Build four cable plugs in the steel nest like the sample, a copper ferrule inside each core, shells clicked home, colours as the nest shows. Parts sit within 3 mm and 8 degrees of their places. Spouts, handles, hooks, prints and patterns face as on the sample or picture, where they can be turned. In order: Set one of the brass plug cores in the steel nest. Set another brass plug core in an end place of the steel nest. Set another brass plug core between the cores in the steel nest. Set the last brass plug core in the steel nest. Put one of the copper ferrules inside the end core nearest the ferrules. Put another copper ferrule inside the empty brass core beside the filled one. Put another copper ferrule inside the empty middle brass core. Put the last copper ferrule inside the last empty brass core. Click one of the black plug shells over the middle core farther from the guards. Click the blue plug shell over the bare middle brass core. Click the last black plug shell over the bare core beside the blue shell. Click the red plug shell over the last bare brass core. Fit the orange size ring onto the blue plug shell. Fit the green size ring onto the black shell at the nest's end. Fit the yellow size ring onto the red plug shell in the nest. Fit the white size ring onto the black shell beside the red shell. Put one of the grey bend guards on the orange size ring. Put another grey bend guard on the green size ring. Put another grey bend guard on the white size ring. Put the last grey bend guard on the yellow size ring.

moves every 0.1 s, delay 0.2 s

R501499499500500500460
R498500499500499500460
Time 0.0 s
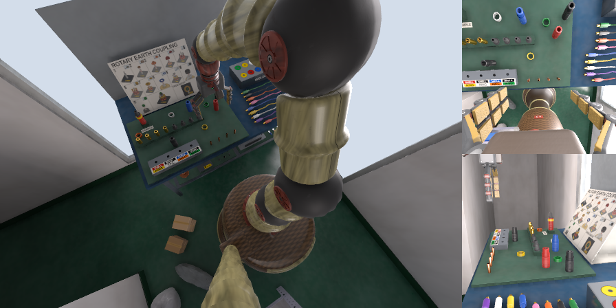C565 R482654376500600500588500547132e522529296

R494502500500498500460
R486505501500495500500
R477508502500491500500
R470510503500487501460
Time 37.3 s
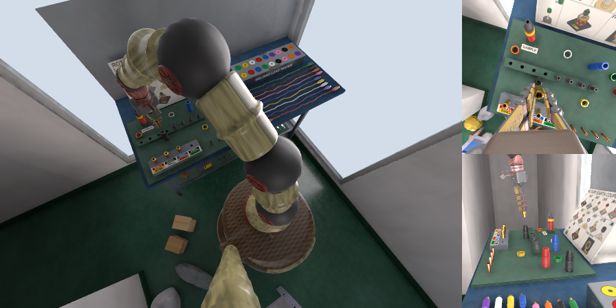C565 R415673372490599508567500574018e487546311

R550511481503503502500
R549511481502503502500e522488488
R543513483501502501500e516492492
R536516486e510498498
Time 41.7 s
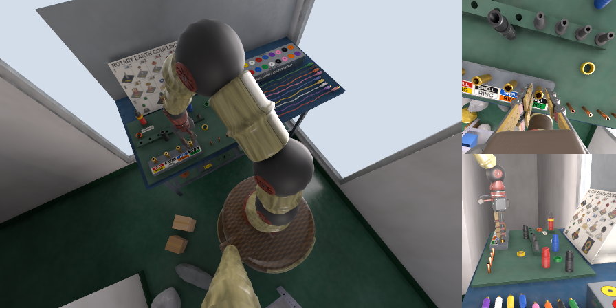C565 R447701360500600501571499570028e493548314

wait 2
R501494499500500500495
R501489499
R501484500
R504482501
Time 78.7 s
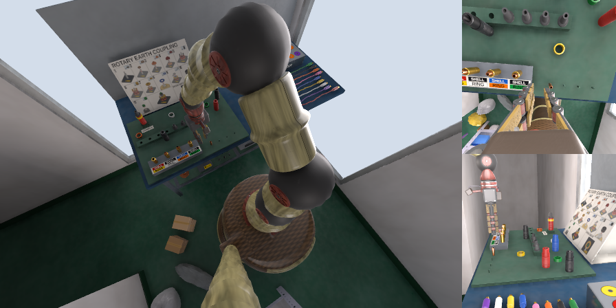C565 R466691362499600500582501557023e507540308

R507521502
R503514500
R502511499
R501507500501501500500
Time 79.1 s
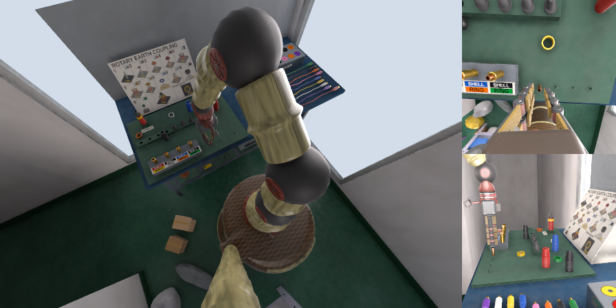C565 R473701365500600499583501555023e506545315

R501504500
hold
hold
hold
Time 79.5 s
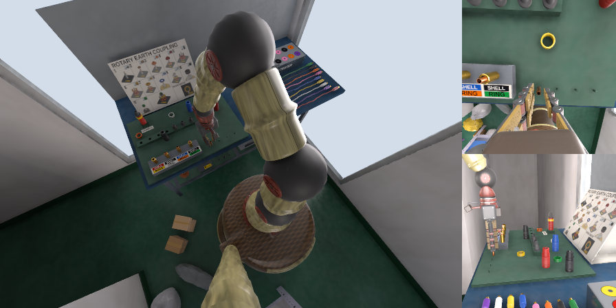C565 R473705365500600500584500555023e504547317

R501499500500500500477
hold
hold
hold
R502498499
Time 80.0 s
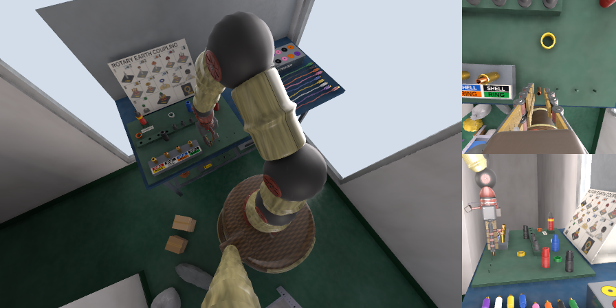C565 R473705365500600500584500555020e504547317

hold
hold
hold
hold
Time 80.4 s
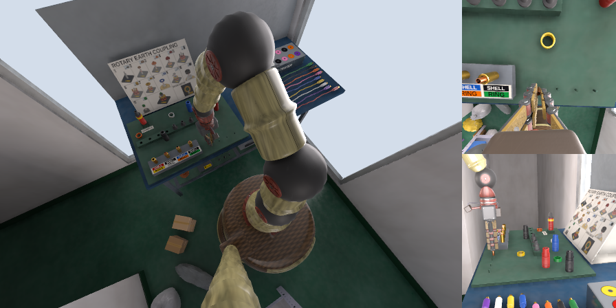C565 R473705365500600500584500555007e504547317

hold
hold
hold
R501495499
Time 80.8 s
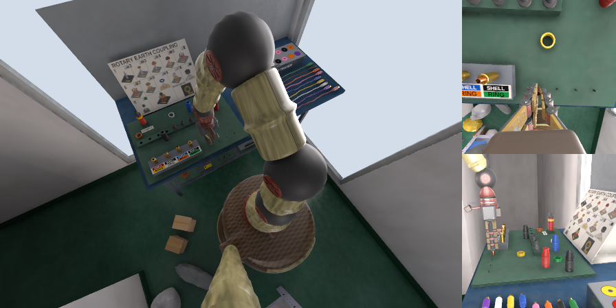C565 R473705365500600500584500555006e504547317

R501491499
R501485499
R501481499500499501500
R498476498500498501500
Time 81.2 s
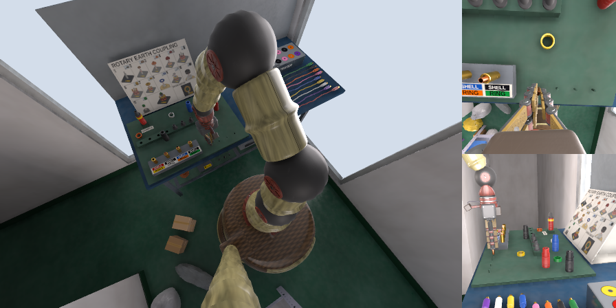C565 R473703364500600500584500555005e505546316

R494471496501496501500
R482467492502493501500
R471467487502491502500
R463473483503489503500
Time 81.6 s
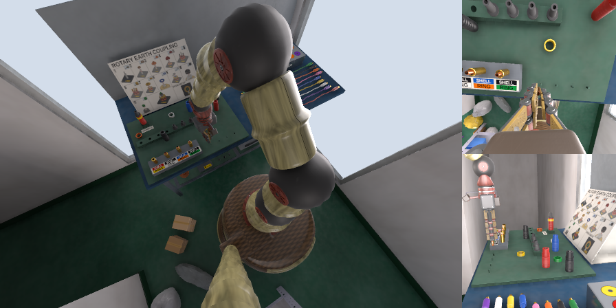C565 R469691363499600502580500560005e509540307

R459478482503488504500
R456484480503487504500
R455488480503487504500
R454491480503487505500
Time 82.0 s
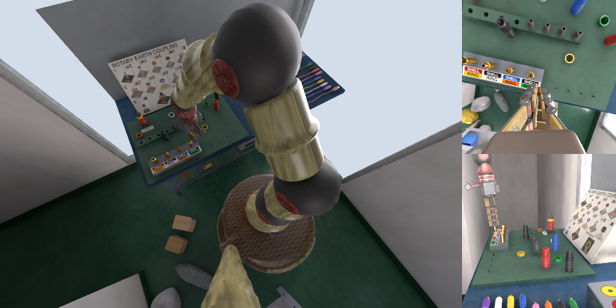C565 R455683357495600506571499571005e508537301

R454492479502486505500
R454493479502487505500
R454494479502489505500
R454496479501491504500
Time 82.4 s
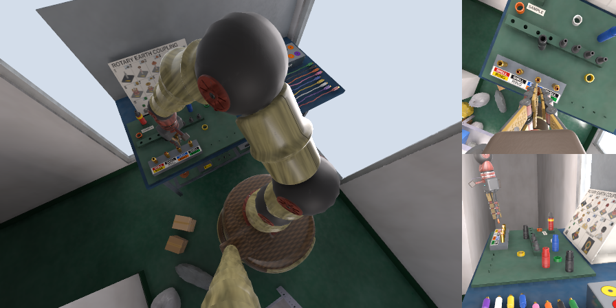C565 R435679349489599509556499583005e504537297

R455497480501492504500
R460500482
R467503485
R476506489
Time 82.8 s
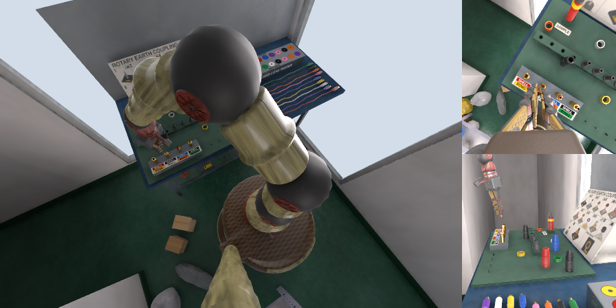C565 R416678340483598510545499589005e496539295

R485509493
R494509496
R499508498
R501505500
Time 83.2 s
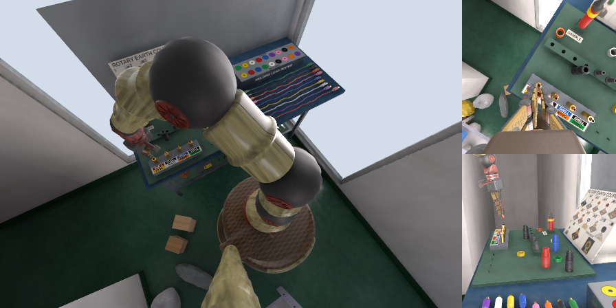C565 R406682336483598509545500589005e489542295

R502504500
hold
hold
hold
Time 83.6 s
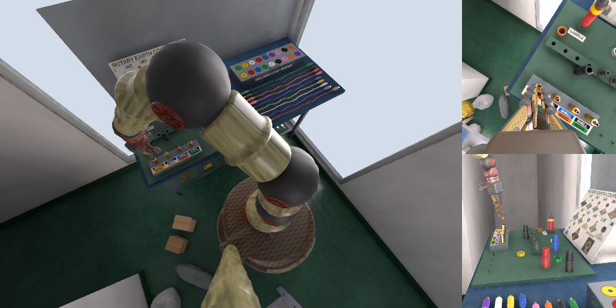C565 R406685336482598509545500589005e487544296

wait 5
R501505500499499501500
R501511501
R501512501499500501500
R501507501
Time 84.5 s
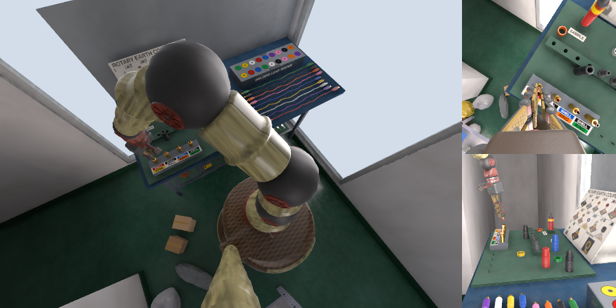C565 R406685336482598509544500590005e487544296

R502503499
R502501499
R502500499499500499500
R502500499498500496500
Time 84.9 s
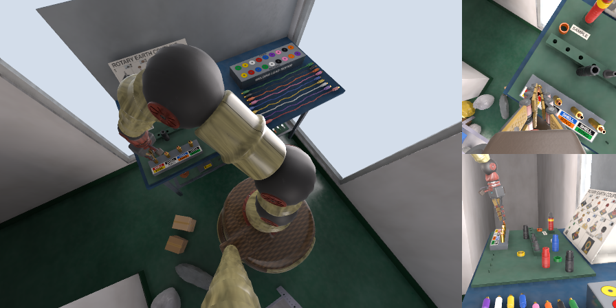C565 R406690337481598508544502590005e485546297

R500499501496500492500
R497500502495500489500
R496500502495500490500
R498501501496500492500
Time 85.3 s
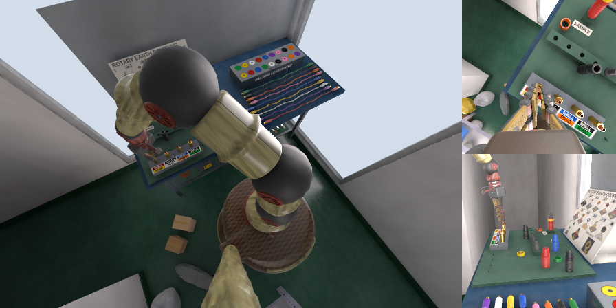C565 R406690337487599505544502590005e482548299

R500498500498500496500
Re490502505
hold
hold
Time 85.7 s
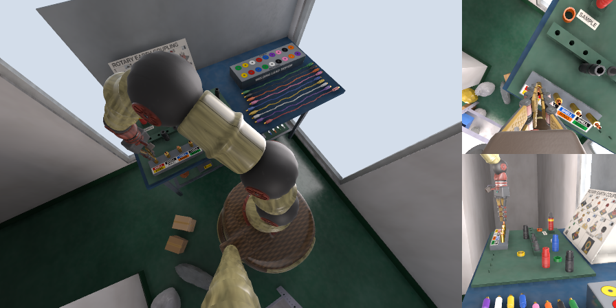C565 R405691337499600499545502589005e477551302

R500503500
R500507500
R501509500
R502507500
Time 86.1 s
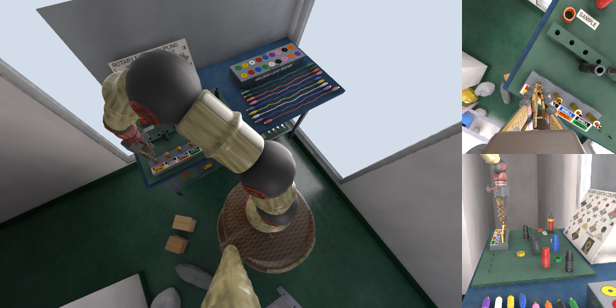C565 R405691337498600499545502590005e476551302

R502505499
R502502499
hold
R501499500
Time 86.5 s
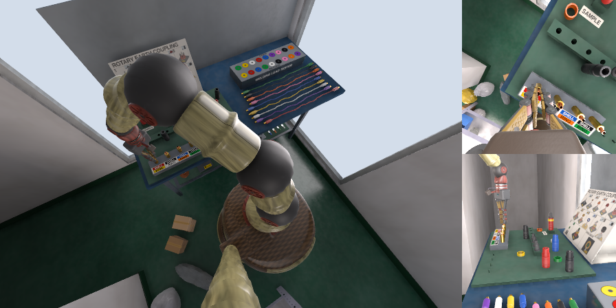C565 R405695337499600499545502590005e474553303

hold
hold
R502498499500500500512
hold
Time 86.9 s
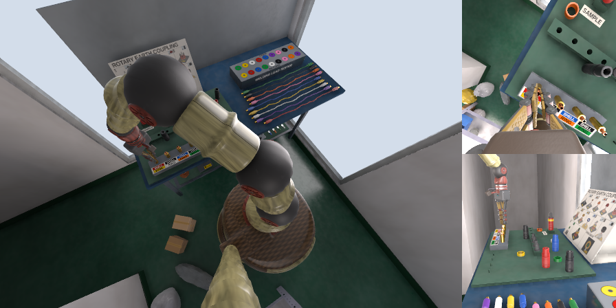C565 R405696337498600499545502590005e474553303

hold
R501498500
hold
hold
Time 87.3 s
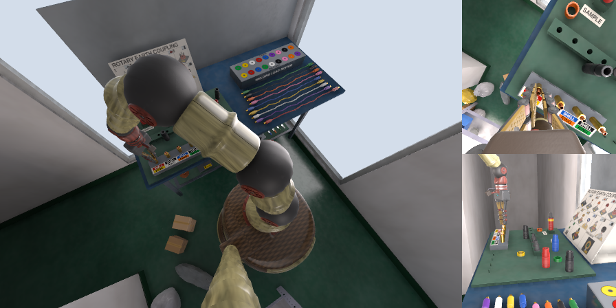C565 R405696337499600499545502590014e474553303

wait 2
R502492499500500500522
R502485500
R502480506500501500500
R504479514500503500500
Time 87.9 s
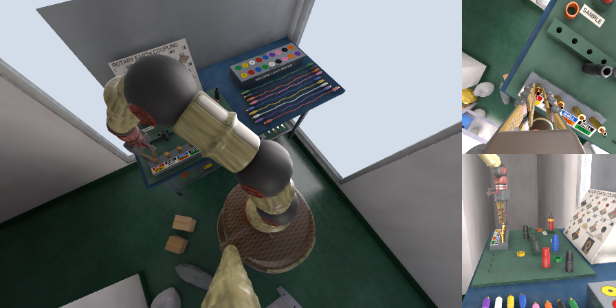C565 R405695337499600499545502590018e474553303

R506478529500507500500
R508479542500509499500
R509482551501511499500
R509486553501511499500
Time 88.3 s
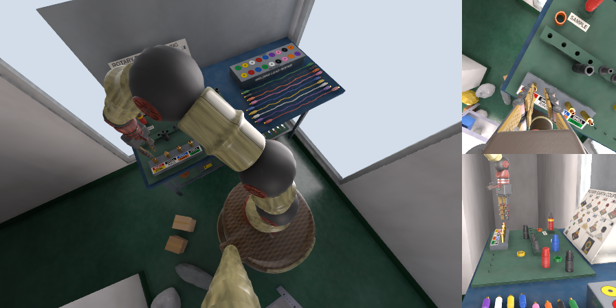C565 R406687344499600499549502587028e478550305

R509490549501509500500
R508495542501506500500
R506502531
R505508519501501499500
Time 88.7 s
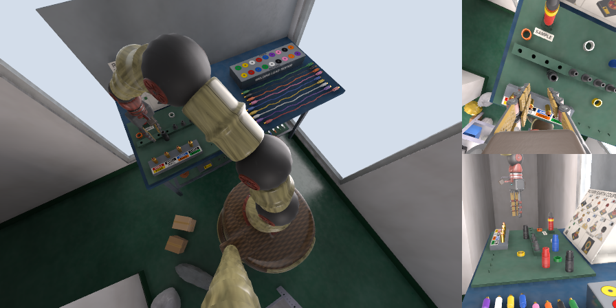C565 R409682365500600499561501579040e479552313

R503511508
R502509502
R501506499
R501503499
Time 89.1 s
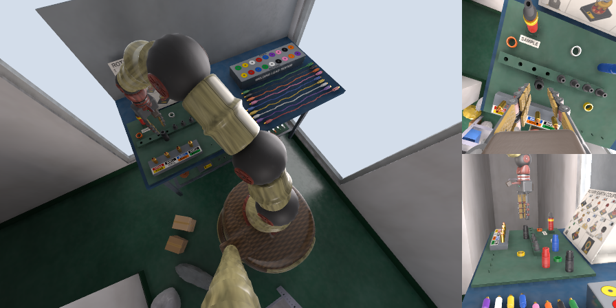C565 R411685374500600499563500577040e478556318

hold
hold
hold
hold
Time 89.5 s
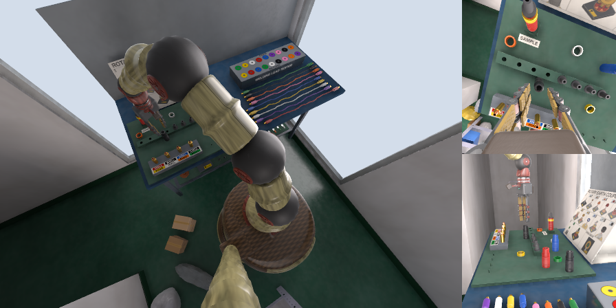C565 R411687374500600500563500577040e477557319

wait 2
R502501499
R502504499
R502509499
R501512500500500501500
R502515500
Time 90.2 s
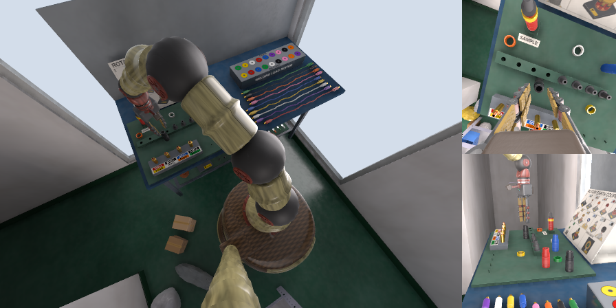C565 R411689374500600500563500577040e477557319

R502516500
R502512499
R501507499
R501502499
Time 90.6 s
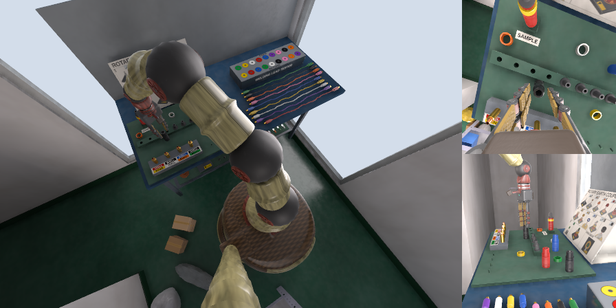C565 R411696374500600500563500577040e475561321

hold
hold
hold
R501498500500500500474
hold
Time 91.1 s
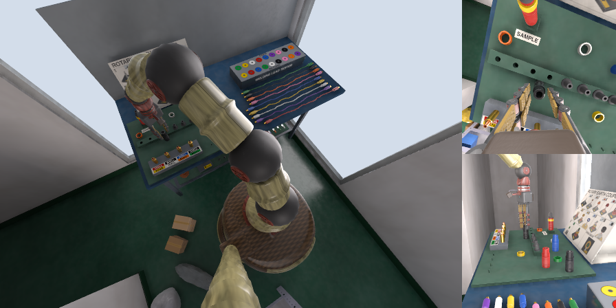C565 R411697374500600500563500577040e475561321

hold
hold
hold
hold
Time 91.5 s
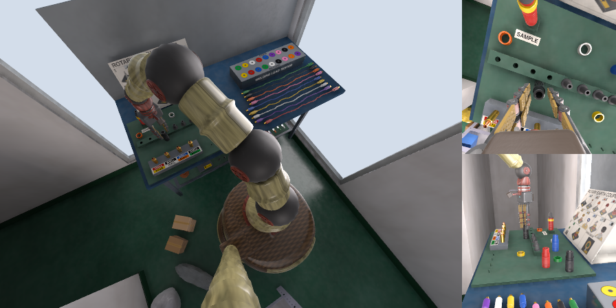C565 R411697374500600500563500577038e475561321

hold
hold
hold
hold
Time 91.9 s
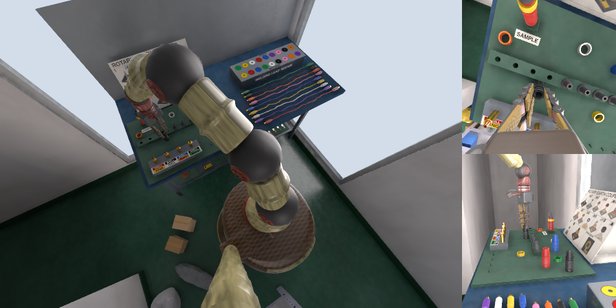C565 R411697374500600500563500577023e474561321

hold
hold
hold
hold
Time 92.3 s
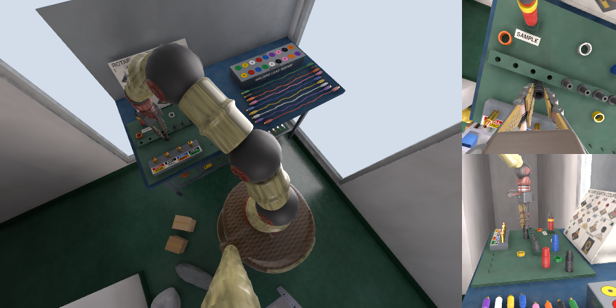C565 R411697374500600500563500577023e474561321

R502494499
R502490499
R503485497501500501500
R504481493501499502500
R507475485502498503500
R511471476503497504500
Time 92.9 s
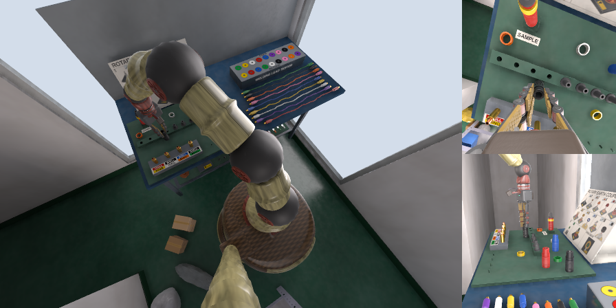C565 R411694373499600500563500577023e476559320

R514467468505495506500
R515467464505494507500
R516469462505494507500
R516472462504495507500
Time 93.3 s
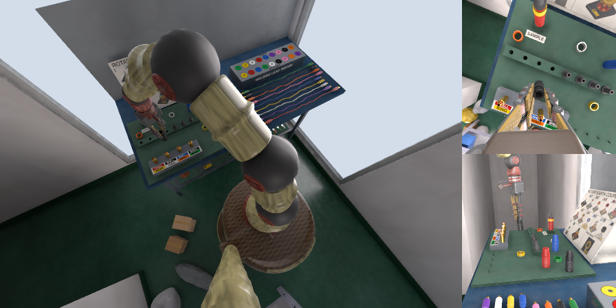C565 R414683364493600505560500580023e485548310

R515477465502497505500
R513482469501498503500
R509493477
R507502484
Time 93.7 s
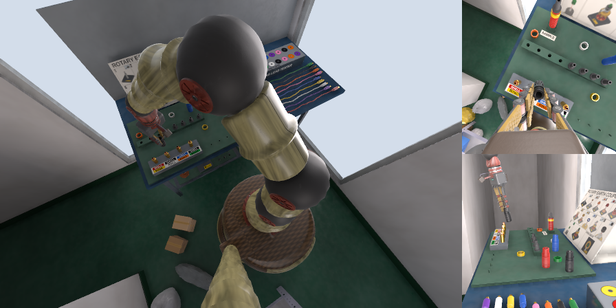C565 R420672350482598512554500584023e499537296

R504508492
R502508498
R502506500
R502502500
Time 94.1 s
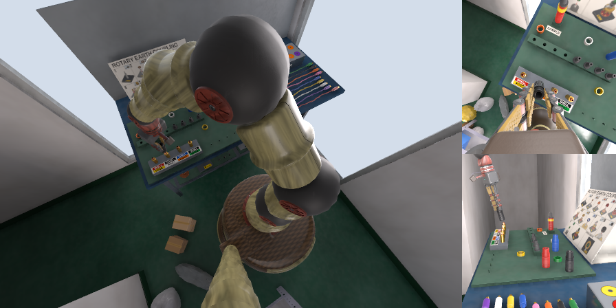C565 R422672343481598512553500585023e503535292

R502500499
hold
hold
hold
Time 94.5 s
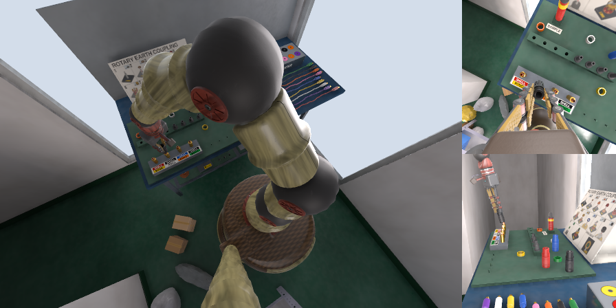C565 R423674342481598511553500585023e502536293

hold
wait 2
R502508500500500501500
R501517500500499502500
R502517500
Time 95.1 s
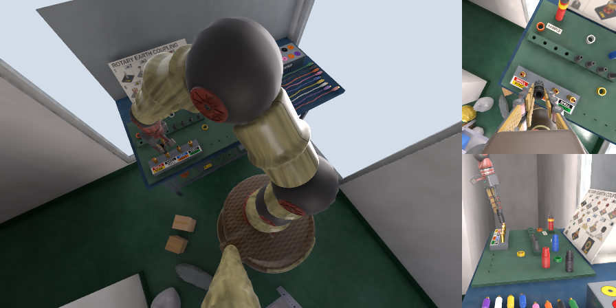C565 R422675342481598512553500585023e502536293

R501508500
R502503499
R501501499
R500500500499500500500
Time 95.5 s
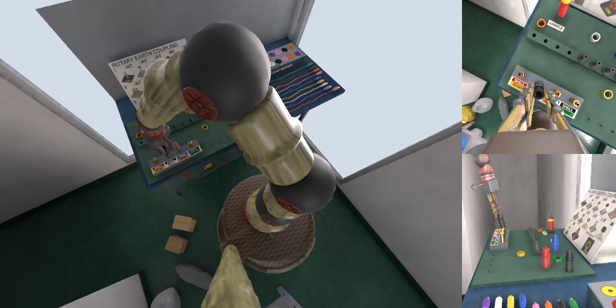C565 R422681342480597511553501585023e499538295

R497500502498500498500
R495499504496500493500
R492499505494500489500
R493500505493500488500
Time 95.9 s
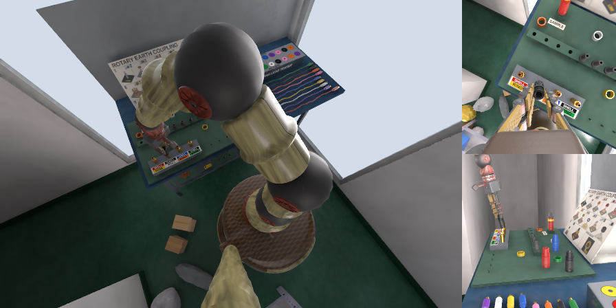C565 R421682343482598509553502585023e497539296

R495501504494500490500
R499501501496500495500
R501500499
R503499499
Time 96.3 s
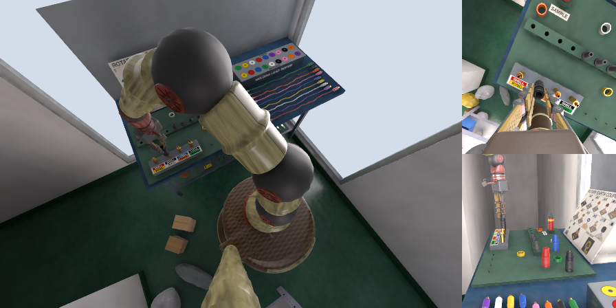C565 R419683345498600500553501585023e489544301

hold
hold
hold
hold
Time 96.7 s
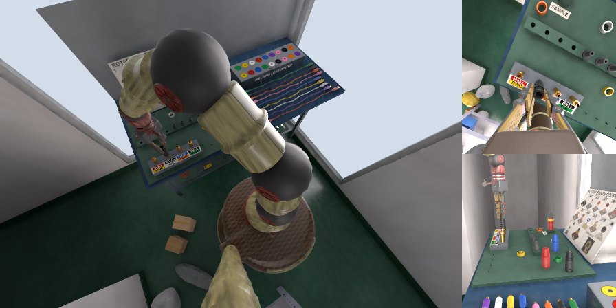C565 R419683345498600499553502585023e487544302

R501503499
R502507499
R502510499
R502510500
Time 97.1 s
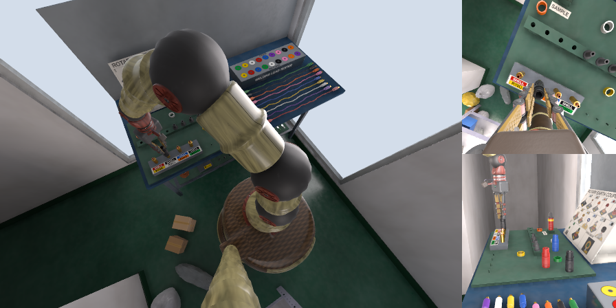C565 R419684345498600499553502585023e487545303

R501510500
R501510499
R502510499
R504510498
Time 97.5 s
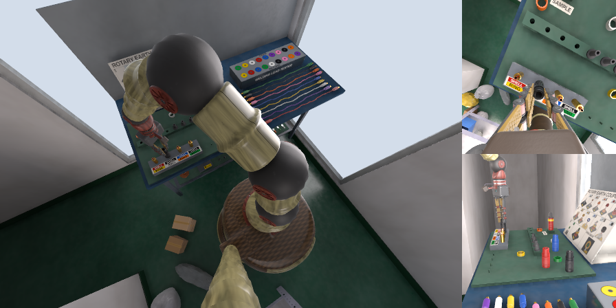C565 R419690345498600499553502585023e484547304

R504513498
R505517497500500499500
R505520497
R506523497
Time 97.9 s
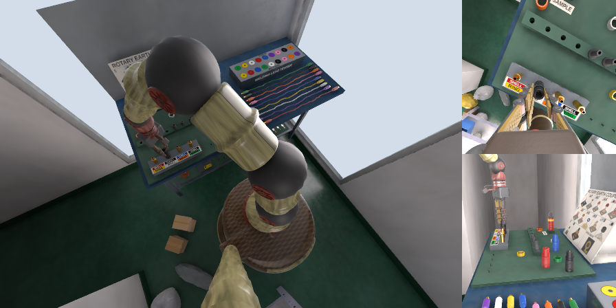C565 R418691346497600500553502585023e482548305

hold
R506520497
R505515497
R504508498
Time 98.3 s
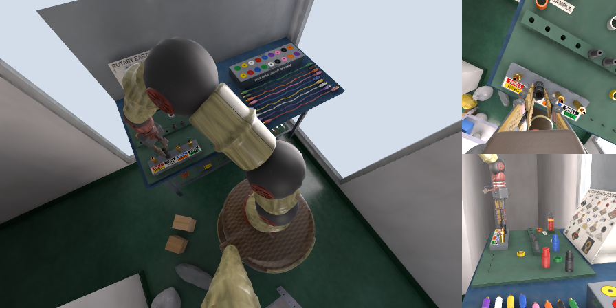C565 R417692346497600500553501585023e481549306

R503502499
R502497499
hold
R503496499
